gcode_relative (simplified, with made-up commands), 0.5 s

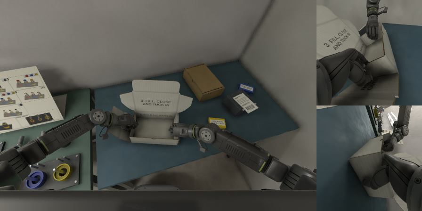R 413 -92 24, 47 13 -87, -4 99 12, 16, tips 12 22 104, 18 51 104, 3 50 102, -10 50 101, -23 54 92. L 424 129 39, -1 -23 -97, -34 92 -22, 0, tips 10 -33 88, 16 -45 91, 5 -37 53, -9 -36 47, -18 -35 43. Base. Head 0 56. Camera 118 0 705, 56 0 -83, 0 -100 0

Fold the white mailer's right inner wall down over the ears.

T1 G91 G1 X-0.4 Y-0.1 Z-4.0 A0.0 B0.0 C0.0 S16.0
T1 M100 (thumb) 0.7 -1.0 0.8
T1 M100 (index) 0.7 3.3 1.5
T1 M100 (middle) 1.0 5.7 3.1
T1 M100 (ring) 0.0 3.7 1.0
T1 M100 (little) -0.1 1.9 0.0
T2 G91 G1 X-0.4 Y0.3 Z0.2
